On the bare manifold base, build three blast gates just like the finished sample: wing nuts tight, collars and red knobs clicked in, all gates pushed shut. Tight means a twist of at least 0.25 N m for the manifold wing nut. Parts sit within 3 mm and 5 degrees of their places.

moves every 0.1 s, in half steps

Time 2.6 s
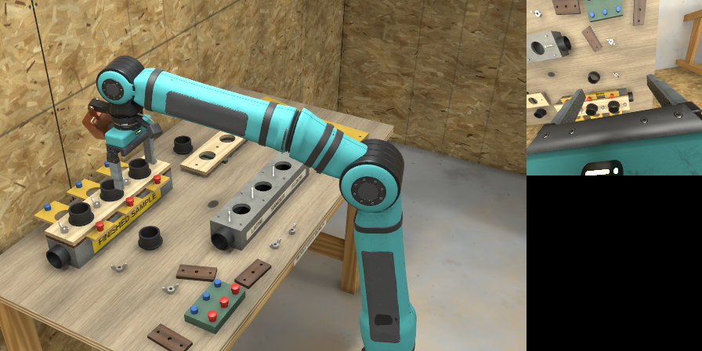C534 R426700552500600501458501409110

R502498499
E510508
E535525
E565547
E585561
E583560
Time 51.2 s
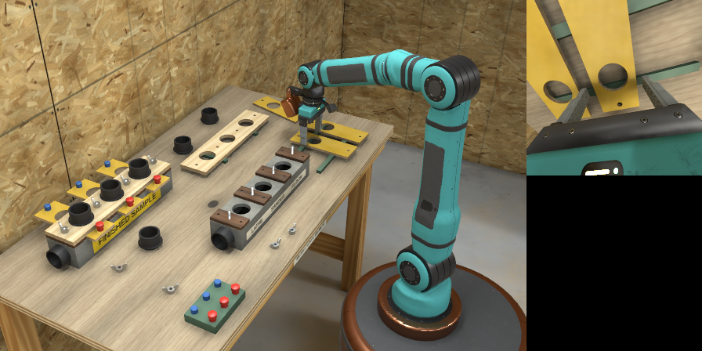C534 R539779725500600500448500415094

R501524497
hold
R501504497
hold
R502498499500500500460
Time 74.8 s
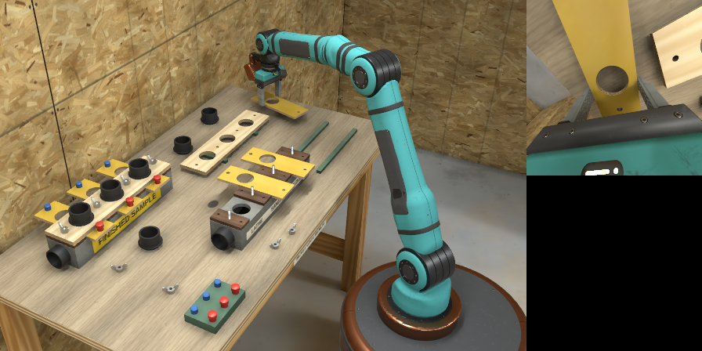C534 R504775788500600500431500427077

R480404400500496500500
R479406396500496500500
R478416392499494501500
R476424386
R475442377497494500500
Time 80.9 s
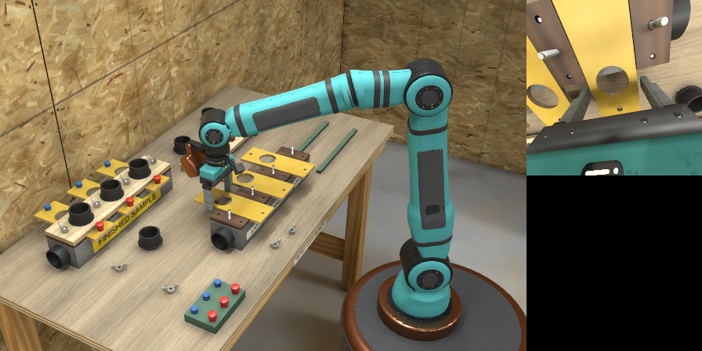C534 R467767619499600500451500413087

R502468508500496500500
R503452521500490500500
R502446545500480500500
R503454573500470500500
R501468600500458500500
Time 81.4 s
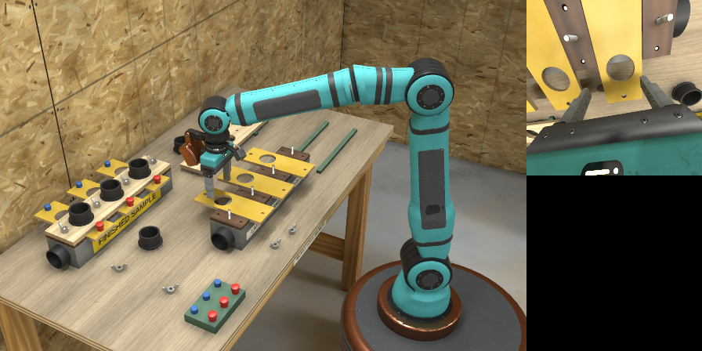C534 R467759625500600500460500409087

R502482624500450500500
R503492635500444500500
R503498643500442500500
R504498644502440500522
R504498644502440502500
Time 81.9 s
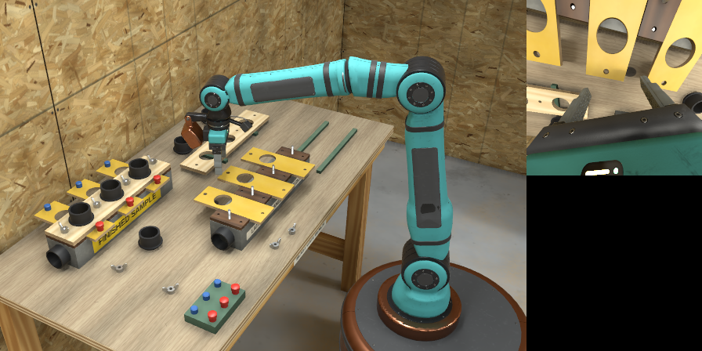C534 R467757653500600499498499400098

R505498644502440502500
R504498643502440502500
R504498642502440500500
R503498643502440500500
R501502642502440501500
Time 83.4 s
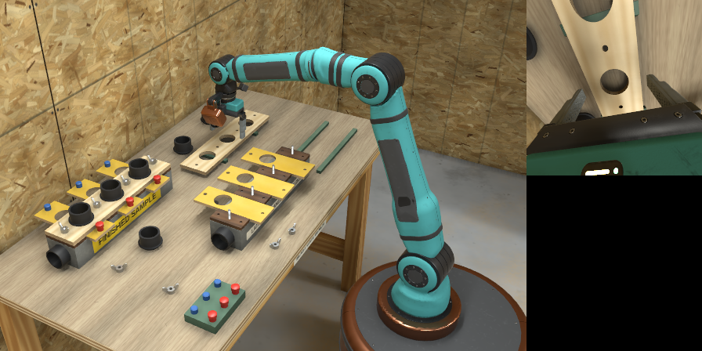C534 R468774727500600500587500452109

hold
hold
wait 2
R500498496
hold
hold
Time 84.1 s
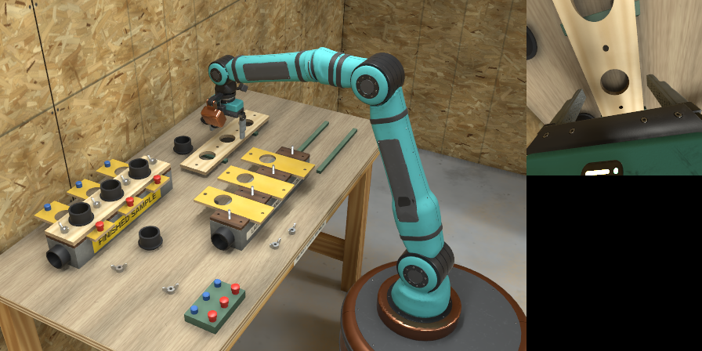C534 R467775726500600500588500452109

hold
hold
R500510496
R500522496
R500532496
R501530497
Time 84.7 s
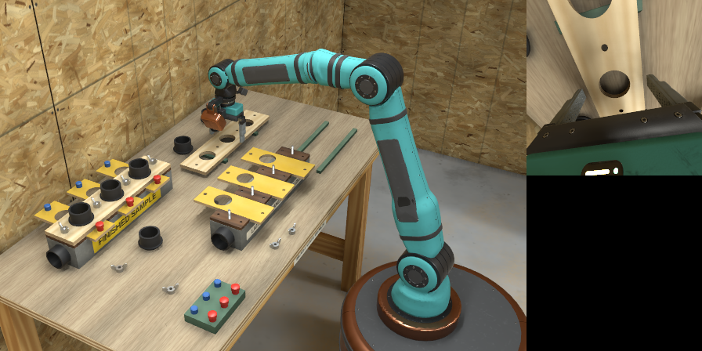C534 R467779726500600500588500452109

R501522497
R501512497
hold
hold
hold
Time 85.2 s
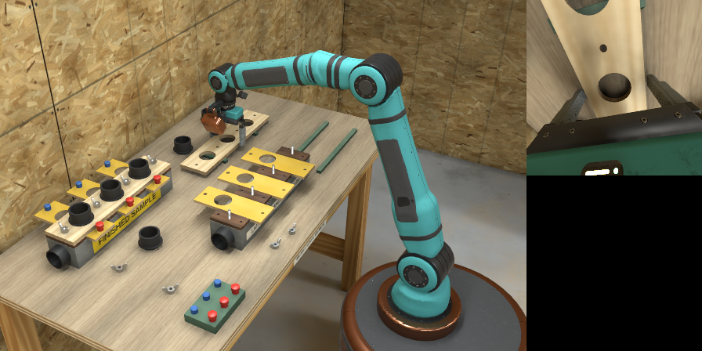C534 R467781726500600500588500452109

R502498499500500500460
R502498499500500500460
R502498499500500500460
R502498499500500500490
R502498499500500500490
R502498499500500500490
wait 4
R502488495
R504474486
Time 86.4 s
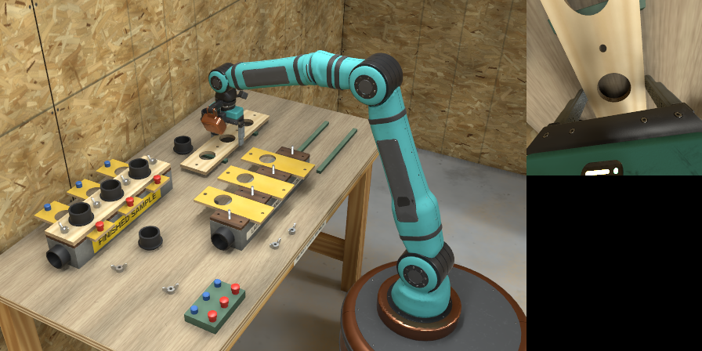C534 R467781726500600500588500452100

R510450469
R519428448
R528410427
R531402412
R533404404
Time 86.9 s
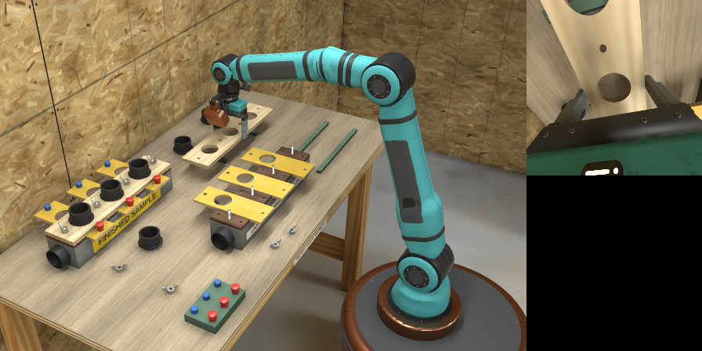C534 R471767715500600500588500452100

R535410398
R538422392
R541434384
R543454375
R545472372
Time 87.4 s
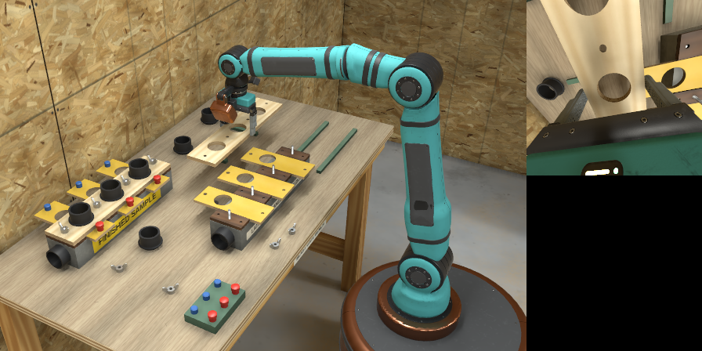C534 R479752692500600501587500452100

R548486368
R548494368
R548496368
R548496368
R548496368
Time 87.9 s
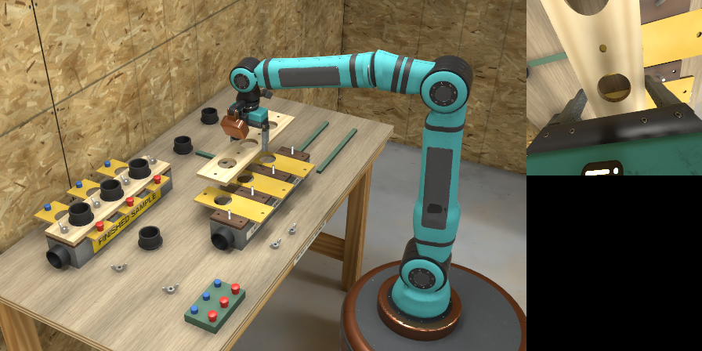C534 R489751665500600501587500452100

R547498371
R543504380
R538510392
R528516418
R519518444
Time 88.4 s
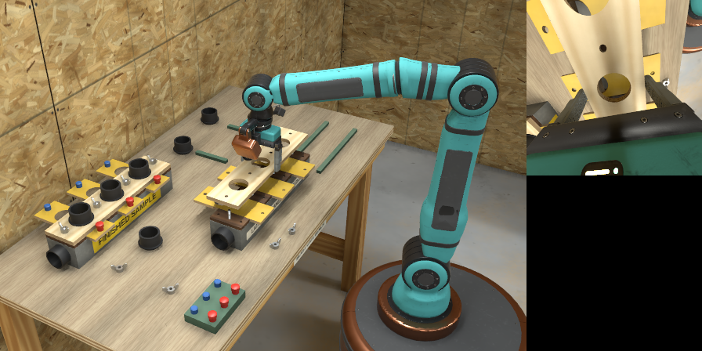C534 R497753641500600501587500452100

R511514471
R507506487
hold
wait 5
R503498501
hold
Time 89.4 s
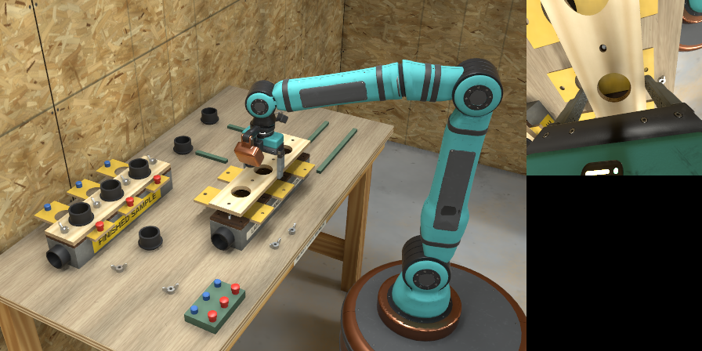C534 R498755637500600500588500452100

hold
R503496501
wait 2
R500500500
R500506500498500501500
R500514500
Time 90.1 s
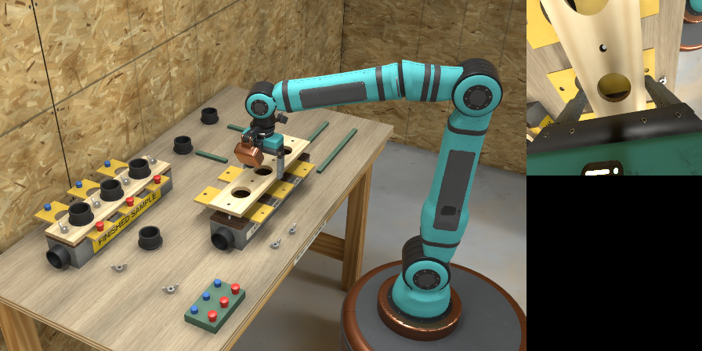C534 R498756637500600500588500452100

R503520501
R503526501
R503528501
R502526499
R502522499
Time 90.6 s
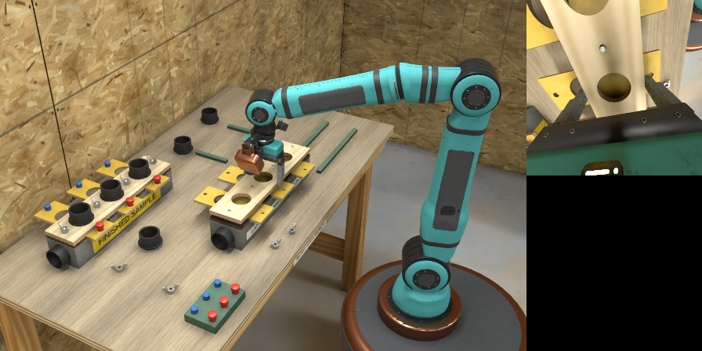C534 R498762637500600499588500452100

R502516499
R502510499
hold
R502500499
hold
hold
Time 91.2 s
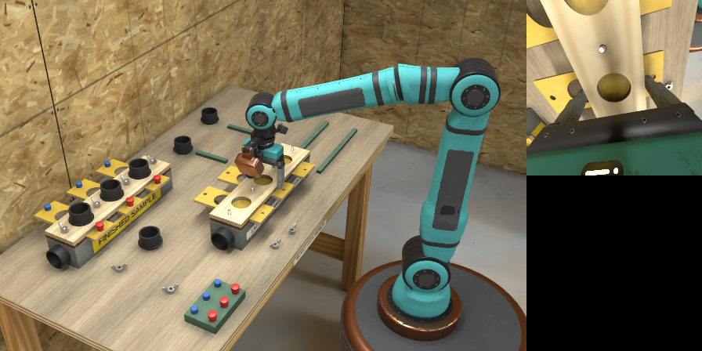C534 R498764637500600500588500452100

R503500501500500500510
hold
hold
R500498500
R500492500
R502482499
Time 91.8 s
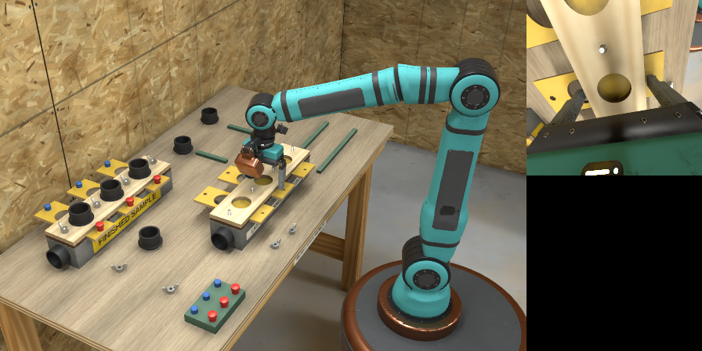C534 R498764637500600500588500452110

R497464490500502500500
R489442476500506500500
R472436454500510500500
R456442426500516500500
R441462405500520500500
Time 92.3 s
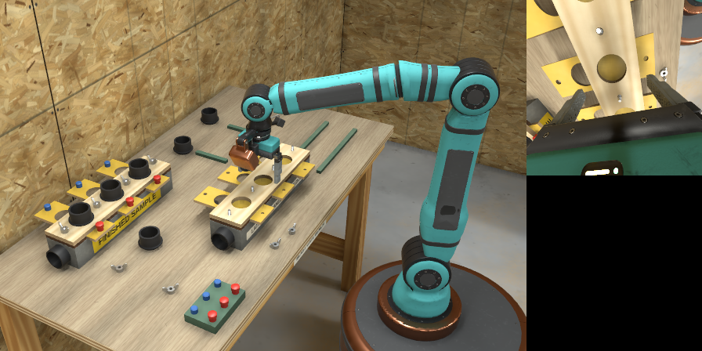C534 R494754631500600500585500447110

R430478388500524500500
R426490381498524501460
R424498377498526501460
R424498377498526501460
R426498377498526501460
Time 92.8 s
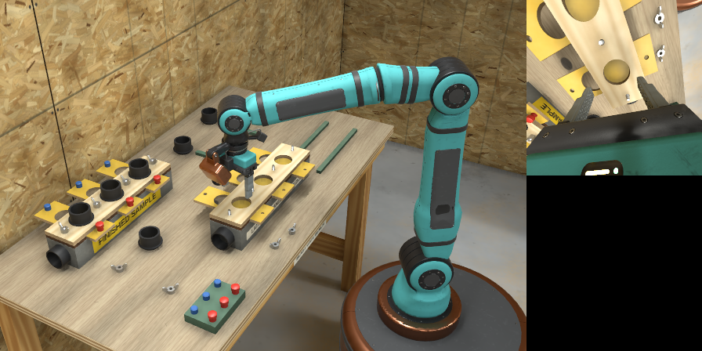C534 R479752607500600501574500433069

R424498377499526501467
R425500378499526501500
R424502376497526500500
R425506379498526499500
R426518381498526499500
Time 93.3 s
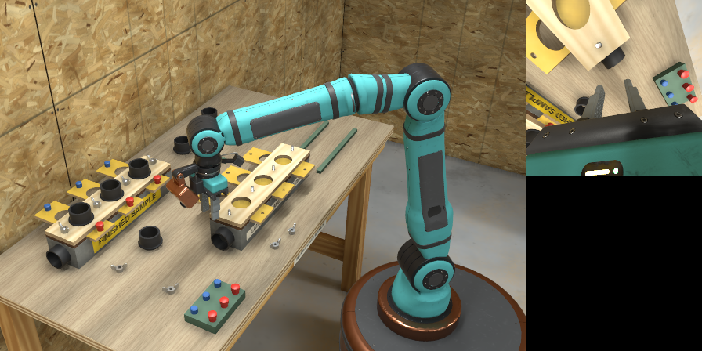C534 R462752581500600500560500420036

R429538384500526500500
R434558391499524502500
R437574398499522502500
R440582405499520502500
R442586409499520502500
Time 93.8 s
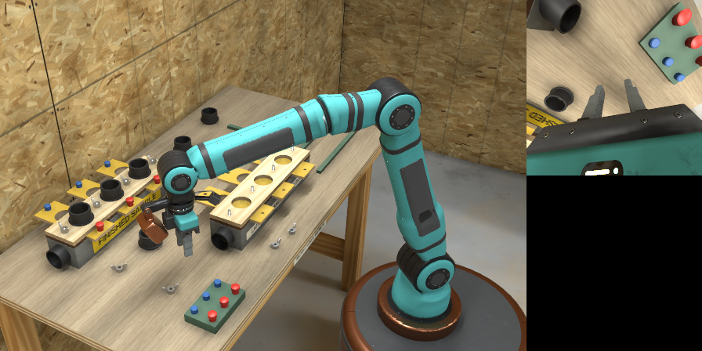C534 R448764558500600501545500411036

R452576422499516502500
R464556441497514501500
R479534463
hold
R498504495
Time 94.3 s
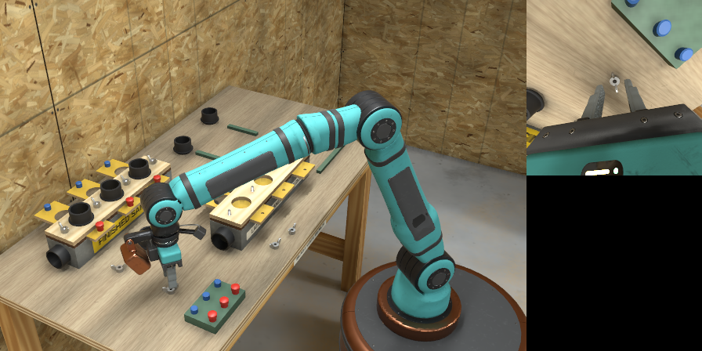C534 R440776546500600500537500407036

hold
hold
hold
R502512501500502500500
R502526501
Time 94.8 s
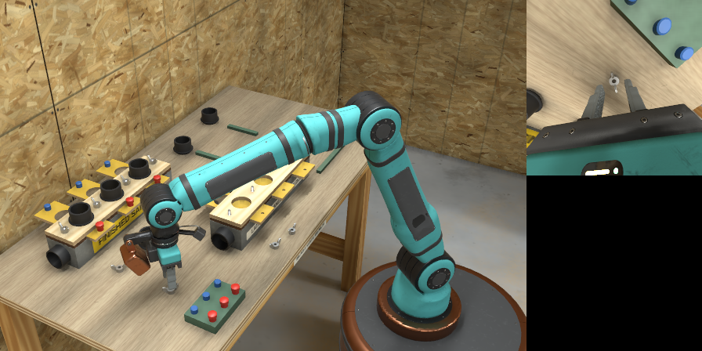C534 R440777546500600500537500407036

R502538501
R502538501
R502526501
R502514501
hold
